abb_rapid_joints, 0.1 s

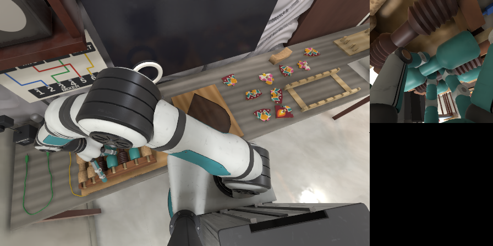R joints -72 41 94 -10 62 157, 255 471 132, 6 -32 -95, 19 -93 33, 19, tips 0 -18 146, 112 -37 129, 10 15 152, -10 15 153, -113 -37 129. Torso joints 679. Base. Camera 1 181 844, 43 -7 -90, -16 -99 0
MoveAbsJ [-71.9,41.0,93.5,-10.2,62.5,156.6], vmax, fine, tool0;
g_MoveTo 19.0;
Set_thumb [0.0,-17.6,146.0];
Set_index [112.2,-36.6,129.1];
Set_middle [9.5,14.7,152.4];
Set_ring [-9.6,14.6,152.6];
Set_little [-112.8,-36.6,129.0];
Set_torso [679.2];
Set_base [0.0,0.0,0.0];

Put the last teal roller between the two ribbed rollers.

MoveAbsJ [-71.9,41.5,93.7,-10.3,61.8,156.7], vmax, fine, tool0;
g_MoveTo 2.1;
Set_thumb [0.0,0.5,135.7];
Set_index [112.6,-36.7,128.5];
Set_middle [7.5,1.7,147.2];
Set_ring [-7.5,1.6,147.4];
Set_little [-112.1,-36.5,128.8];
